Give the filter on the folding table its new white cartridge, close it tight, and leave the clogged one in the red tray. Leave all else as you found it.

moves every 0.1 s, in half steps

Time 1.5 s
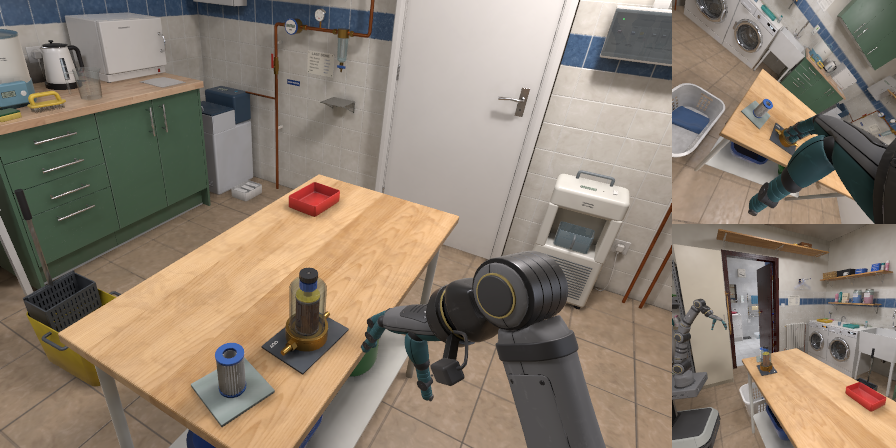C531 R525609344500600500433500574081t513490603i518589604m503590605e564625284

R499500502
R499496502
R499490502e500490500
R501478503e501478498
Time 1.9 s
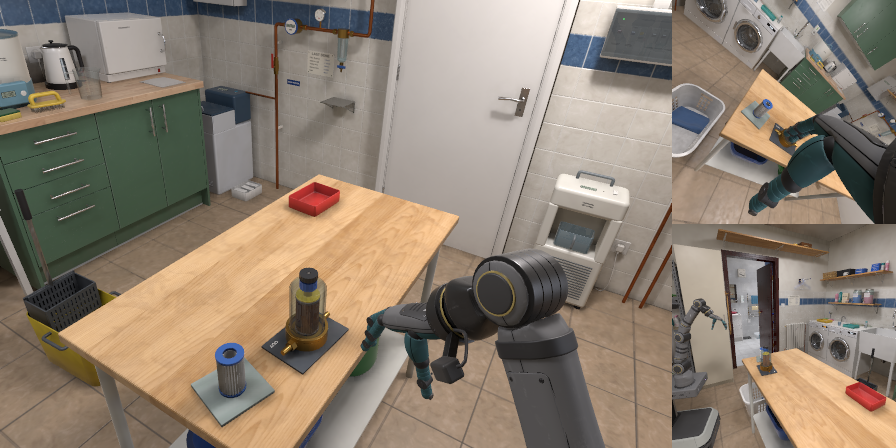C531 R525608344500600500433500574081t513490603i518589604m503590605e564625285

R502466501e503462495
R500454500e499456502
R499444502e493456514
R499438502e487458527
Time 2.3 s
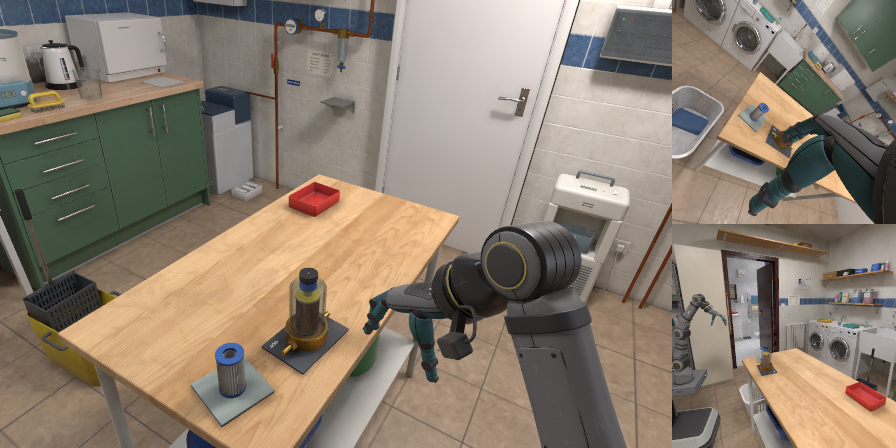C531 R525601344500600500433500574081t513490603i518589604m503590605e563618285

R501442503e491456520
R501448503e497454507
R501450503e499452502
R499454502e503448495
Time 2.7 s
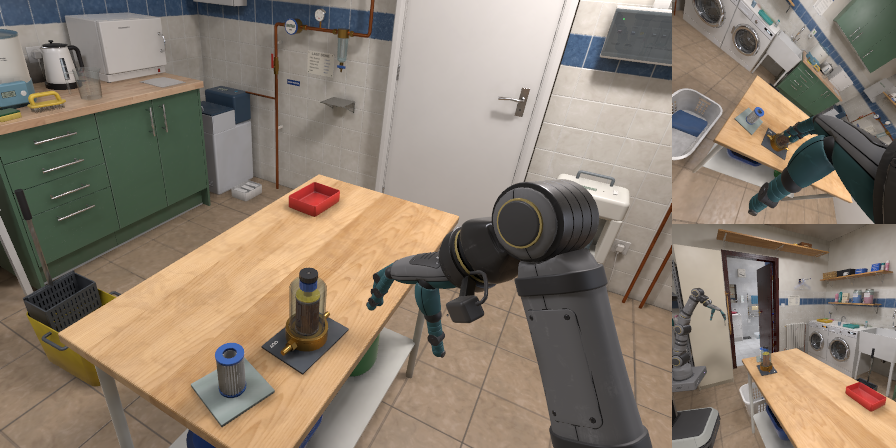C531 R525591344500600500433500574081t513490603i518589604m503590605e562609288

R499452502e501450498
R500452500e503450495
R499450502e499452502
R499452502e502450496
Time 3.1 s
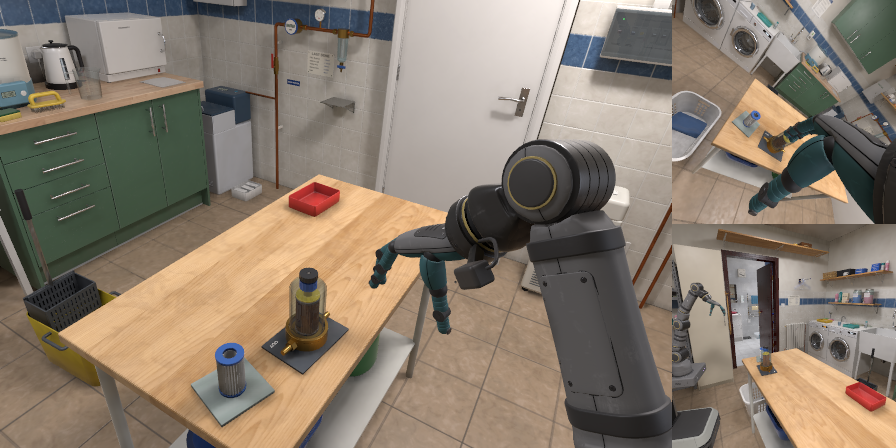C531 R525581344500600500433500574081t513490603i518589604m503590605e562600287

R499450502e500450500
R501450503e500450500
R501448503e499450502
R501450503e501448498
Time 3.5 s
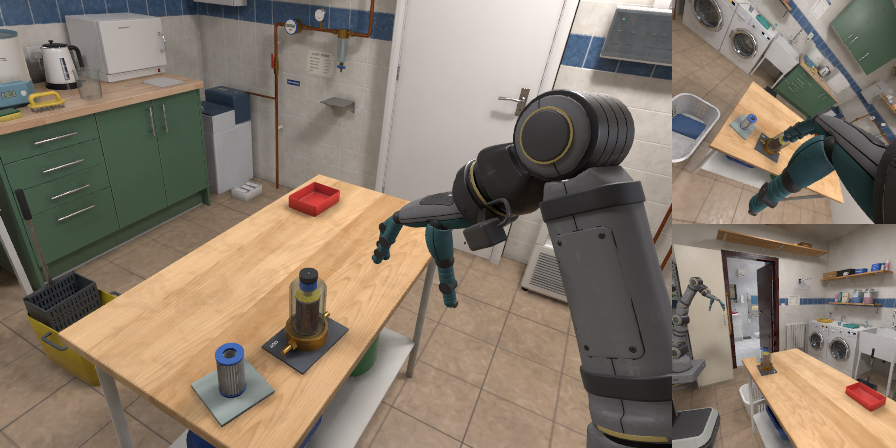C531 R525572345500600500433500574081t513490603i518589604m503590605e562591287

R500448500e500450500
R500452500e502450496
R499452502e501452498
R499452502e500452500
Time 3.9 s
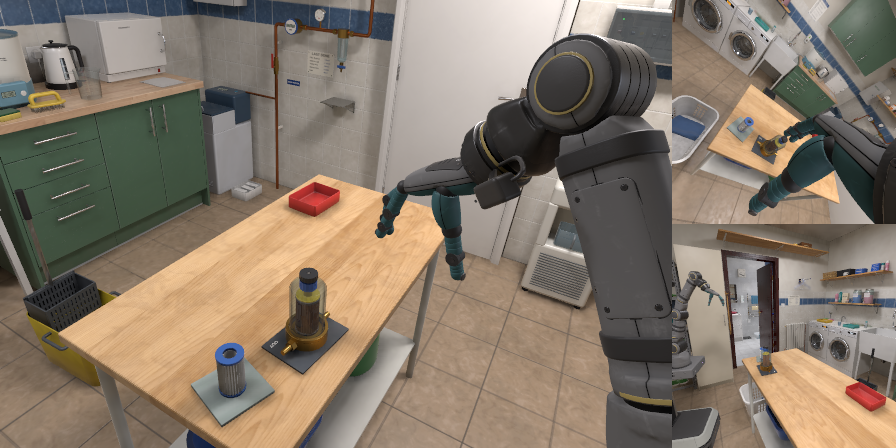C531 R525563344500600500433500574081t513490603i518589604m503590605e563582287

R499450502e499452502
R499454502e503448493
R501462503e511444477
R501474503e511454477
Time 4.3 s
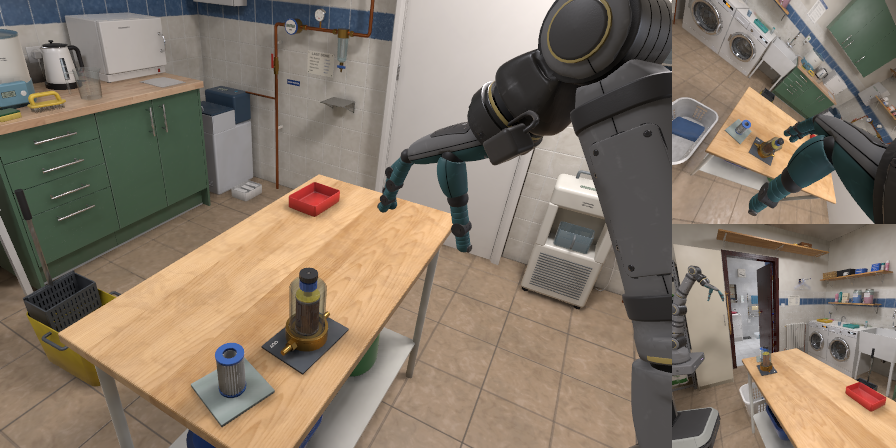C531 R525555344500600500433500574081t513490603i518589604m503590605e563573286

R502484501e507474486
R499494502
hold
hold
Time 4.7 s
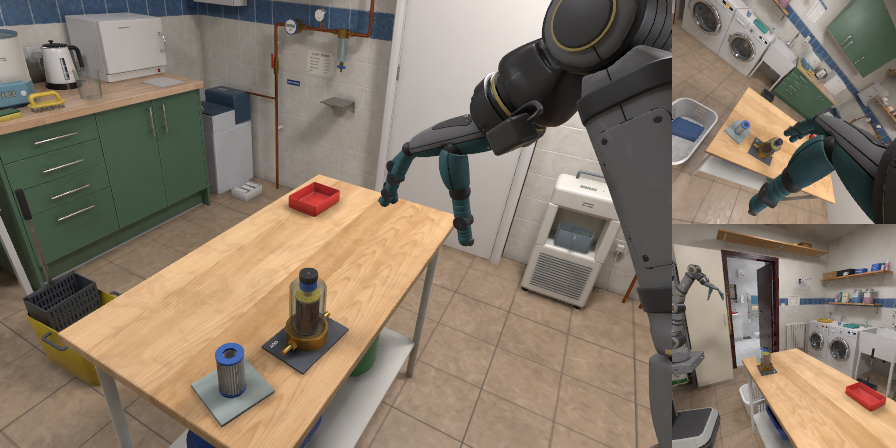C531 R525554344500600500433500574081t513490603i518589604m503590605e564569284

hold
hold
B501498500
B503494501
B506489503
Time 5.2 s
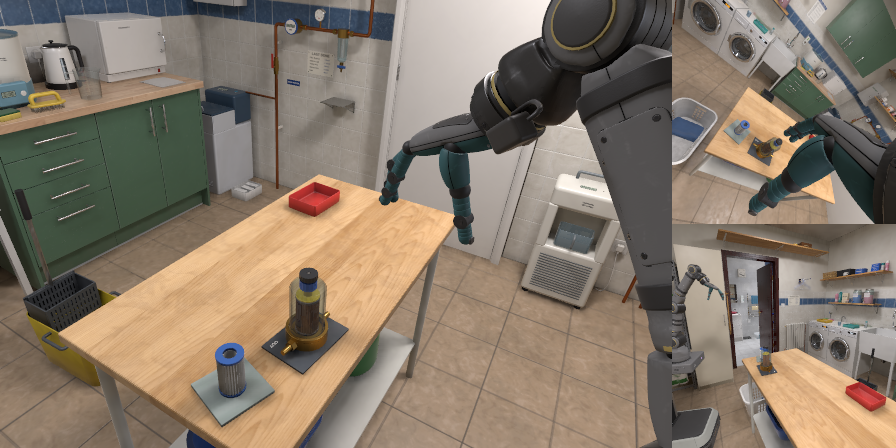C531 R526554346500600500433500574081t513490603i518589604m503590605e564570285

B509484505
B513479506
B515474506
B518469507
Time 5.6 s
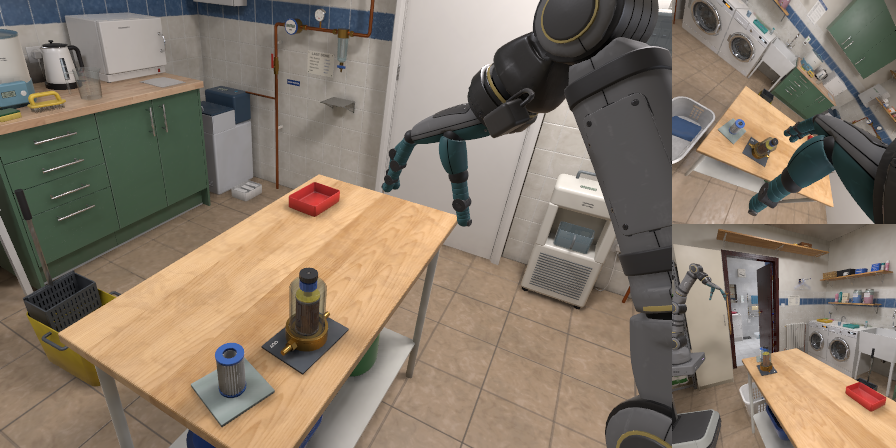C531 R527554355500600500432500573081t513490603i518589604m503590605e567570294

B520464509
B523460511
B525456511
B528452512
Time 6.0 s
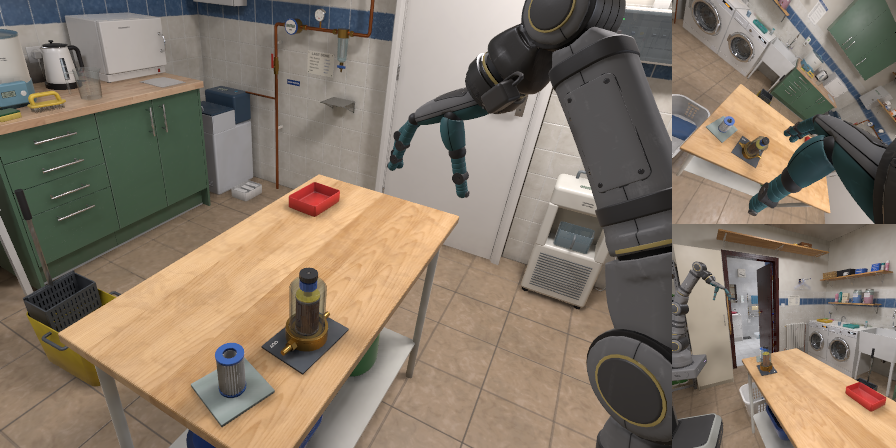C531 R531554372500600500429500571081t513490603i518589604m503590605e572570311

B530448513
B532445514
B533443515
B535441515
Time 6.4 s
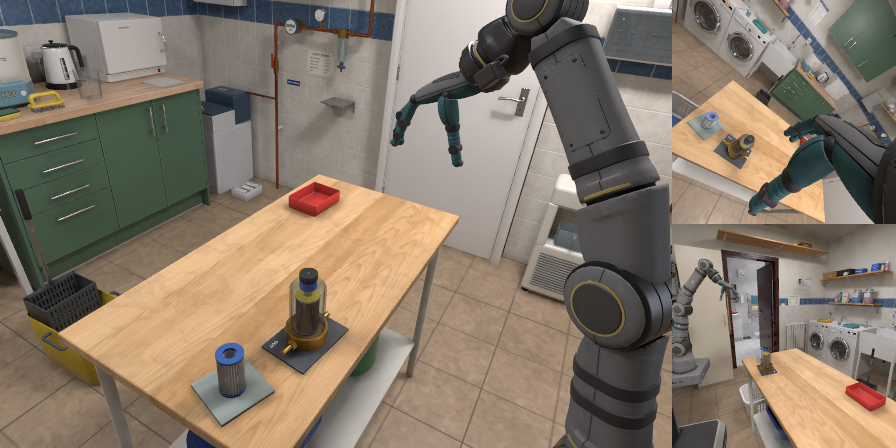C531 R534554396500600500427500568081t513490603i518589604m503590605e577570335

B536438516
B537436516
B538435517
B539434517
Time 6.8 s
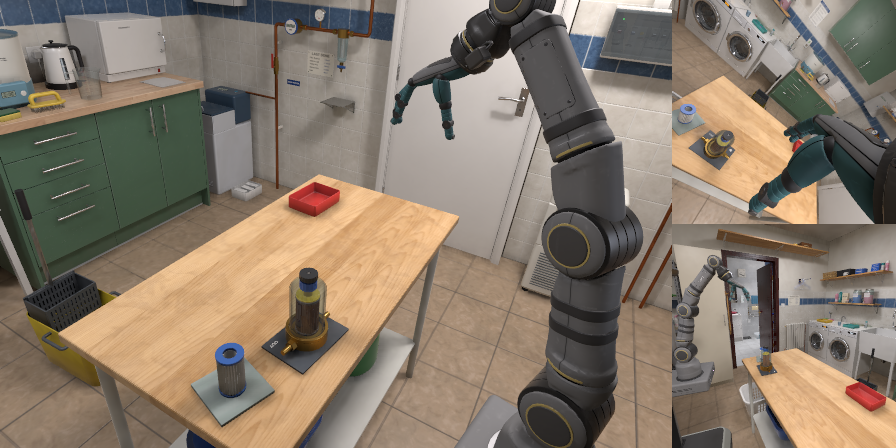C531 R537554423500600500423500564081t513490603i518589604m503590605e583570364

B539433517
B539433517
B539433517
B539433517
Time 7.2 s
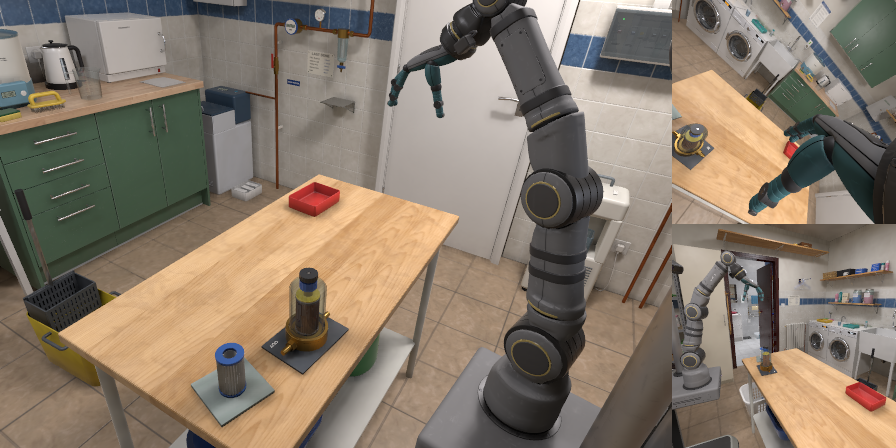C531 R538554451500600500420500560081t513490603i518589604m503590605e587570395

B538434516
B537436516
B536438516
B535441516
